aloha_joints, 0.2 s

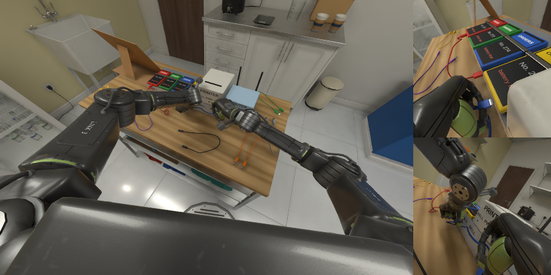R joints 47 27 -67 95 16 -32 51, 563 30 105, 33 41 -85, 76 42 50, 0, tips 18 36 106, 20 49 107, 7 45 63, -10 43 56, -22 42 51. L joints 76 17 -106 59 46 -72 141, 655 186 23, 33 -16 -93, -29 -96 6, 3, tips 17 -33 107, 18 -58 108, 7 -46 63, -11 -43 56, -22 -42 51. Torso joints 468. Base. Head 7 57. Camera 93 9 603, 54 7 -84, 12 -99 0
[1.324, 0.298, -1.843, 1.032, 0.809, -1.249, 2.461, 0.03, 0.017, -0.033, 0.107, 0.018, -0.058, 0.108, 0.007, -0.046, 0.063, -0.011, -0.043, 0.056, -0.022, -0.042, 0.051, 0.826, 0.474, -1.169, 1.651, 0.281, -0.554, 0.884, 0.00, 0.018, 0.036, 0.106, 0.020, 0.049, 0.107, 0.007, 0.045, 0.063, -0.010, 0.043, 0.056, -0.022, 0.042, 0.051, 0.468, 0.000, 0.000, 0.000, 0.122, 0.991]

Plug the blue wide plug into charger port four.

[1.324, 0.289, -1.840, 1.020, 0.812, -1.251, 2.456, 0.00, 0.021, -0.055, 0.093, 0.023, -0.037, 0.093, 0.007, -0.046, 0.062, -0.011, -0.043, 0.055, -0.021, -0.041, 0.052, 0.827, 0.474, -1.170, 1.650, 0.283, -0.553, 0.884, 0.00, 0.019, 0.047, 0.101, 0.022, 0.039, 0.100, 0.007, 0.045, 0.063, -0.010, 0.043, 0.056, -0.021, 0.041, 0.052, 0.468, 0.000, 0.000, 0.000, 0.122, 0.991]
